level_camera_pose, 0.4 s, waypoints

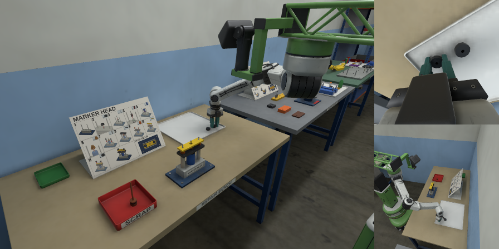R 180 664 1301, 0 100 0, -92 0 -40, 27. Base. Camera 1484, 0 45 89, 100 0 0
R545666575500600500408500460027 B500500500

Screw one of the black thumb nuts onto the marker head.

R544658573500600500409500458000
